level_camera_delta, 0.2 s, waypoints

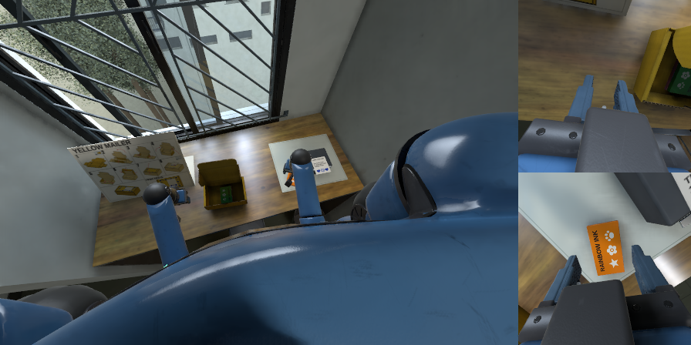R 171 798 393, 6 98 20, 96 0 -30, 74. L -335 758 237, -4 98 21, 98 0 19, 32. Base. Camera 864, 0 89 45, 100 0 0

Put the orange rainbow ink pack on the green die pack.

R503525501500500500500 L500500500 B500500500
